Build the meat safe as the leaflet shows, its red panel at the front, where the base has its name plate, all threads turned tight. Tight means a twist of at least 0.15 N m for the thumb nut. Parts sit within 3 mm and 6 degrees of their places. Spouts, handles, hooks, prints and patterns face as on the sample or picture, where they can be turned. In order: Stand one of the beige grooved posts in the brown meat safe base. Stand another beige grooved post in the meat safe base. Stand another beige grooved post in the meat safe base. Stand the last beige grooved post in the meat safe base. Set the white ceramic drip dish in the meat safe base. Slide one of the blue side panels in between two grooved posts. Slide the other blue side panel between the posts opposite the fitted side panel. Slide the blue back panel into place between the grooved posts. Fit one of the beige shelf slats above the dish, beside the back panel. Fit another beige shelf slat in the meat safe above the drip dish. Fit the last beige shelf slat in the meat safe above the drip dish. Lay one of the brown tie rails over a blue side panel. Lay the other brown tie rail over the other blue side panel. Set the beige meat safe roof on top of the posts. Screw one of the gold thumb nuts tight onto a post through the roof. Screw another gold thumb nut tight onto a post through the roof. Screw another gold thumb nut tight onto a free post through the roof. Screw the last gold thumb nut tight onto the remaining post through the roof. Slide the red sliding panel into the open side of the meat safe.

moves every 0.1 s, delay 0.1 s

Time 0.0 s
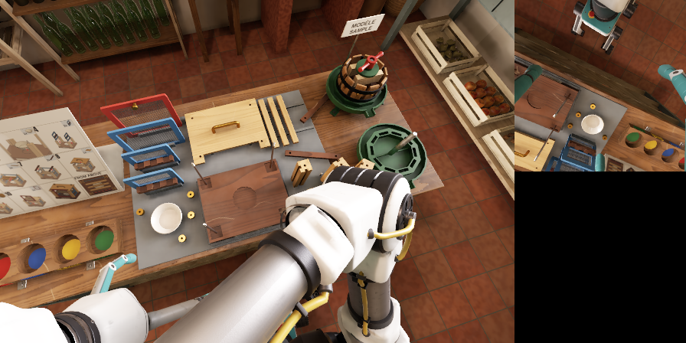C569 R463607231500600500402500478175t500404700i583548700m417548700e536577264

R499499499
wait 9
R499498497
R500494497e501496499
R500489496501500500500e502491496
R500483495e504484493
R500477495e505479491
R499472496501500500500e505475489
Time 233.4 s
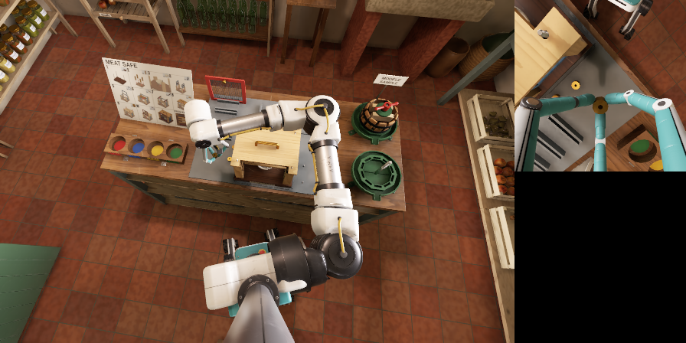C569 R456722353501600500402501478016t500485698i512507699m487508699e547647348

R527474527500432500500
R528478528500430500500
R528481528500430500500
R528484528500430500500
R529487528500430500500e523499497
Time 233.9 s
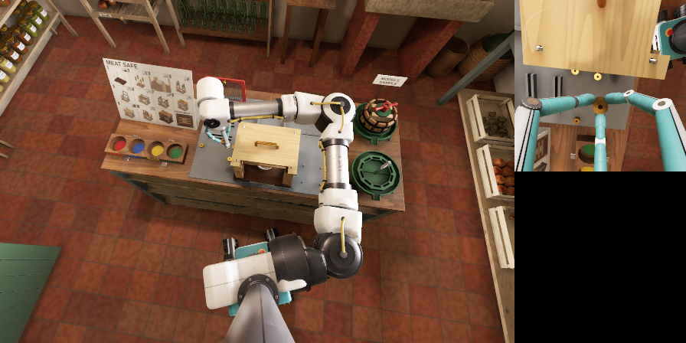C569 R466713364500600500456500410016t500485698i512507699m487508699e556645348

R528490528500430499500
R528491528501430500500
R528492527501430500500
R526494526501435500500
R523497522500442500500e515504497
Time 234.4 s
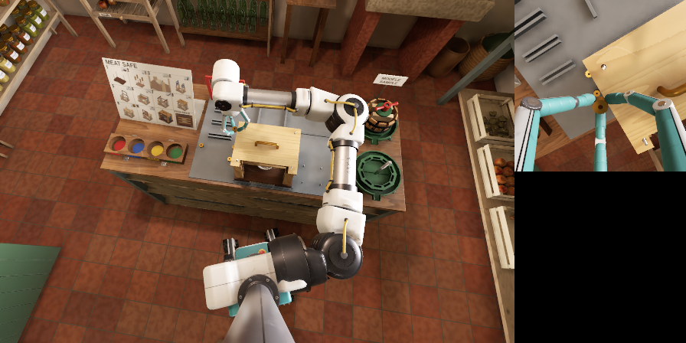C569 R477708375500600500547500412016t500485698i512507699m487508699e564645347

R518502518500454500500e510502498
R512506512500467500500e509504498
R507508506501480500500
hold
hold
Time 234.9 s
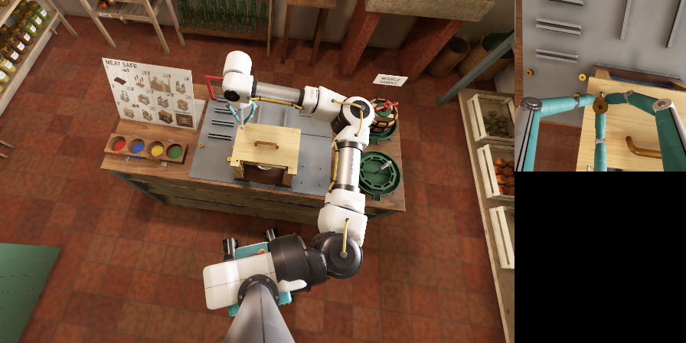C569 R484709383499600500589501454016t500485698i512507699m487508699e568646346

hold
R499499499
hold
hold
R499500499t500508498i487494495m512493495
R499502499
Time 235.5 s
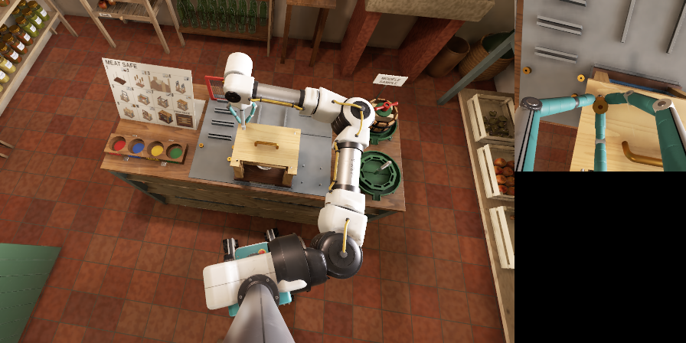C569 R484710383499600500590501457016t500485698i512507699m487508699e569647346

R498504500
R498506500
R498506499
R499506499
R499506499
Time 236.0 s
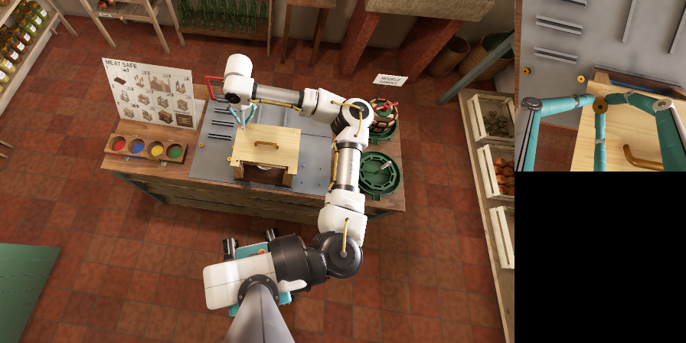C569 R484712383499600500590501457016t500485698i512507699m487507698e568648346

R500507499i488493496
R499499499
hold
hold
hold
